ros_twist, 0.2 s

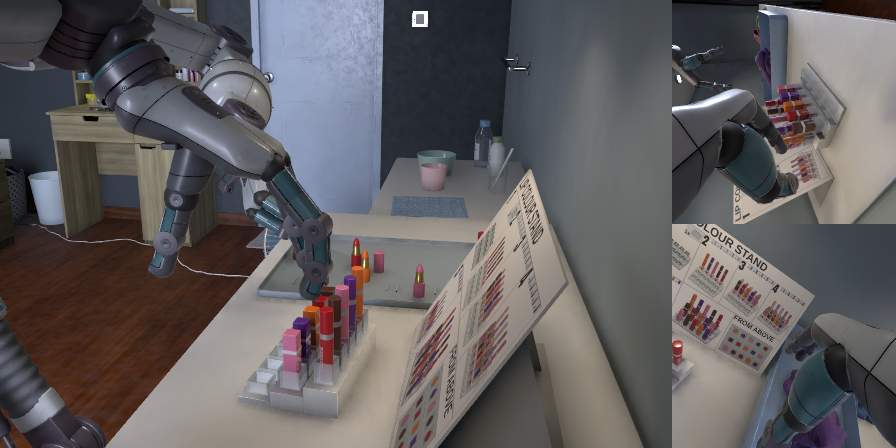R 581 -280 253, 0 0 -100, 100 0 0, 119, tips 21 -14 152, 30 130 154, 6 130 155. L 537 152 143, 84 -2 -54, 1 100 -1, 18, tips 21 -31 153, 23 -85 155, 9 -55 93. Base. Camera 793 -796 462, -22 93 -30, 97 23 0

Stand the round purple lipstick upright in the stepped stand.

right_twist: {linear: {x: 0.000, y: 0.000, z: 0.000}, angular: {x: 0.00, y: 0.00, z: 0.00}}
right_gripper: {position: 0.119}
right_thumb: {thumb_x: 0.000, thumb_y: 0.000, thumb_z: 0.000}
right_index: {index_x: 0.000, index_y: 0.000, index_z: 0.000}
right_middle: {middle_x: 0.000, middle_y: 0.000, middle_z: 0.000}
left_twist: {linear: {x: -0.075, y: 0.205, z: -0.018}, angular: {x: 0.03, y: 0.52, z: -0.04}}
left_gripper: {position: 0.018}
left_thumb: {thumb_x: 0.000, thumb_y: 0.000, thumb_z: 0.000}
left_index: {index_x: 0.000, index_y: 0.000, index_z: 0.000}
left_middle: {middle_x: 0.000, middle_y: 0.000, middle_z: 0.000}
cmd_vel: {linear: {x: 0.000, y: 0.000}, angular: {z: 0.00}}
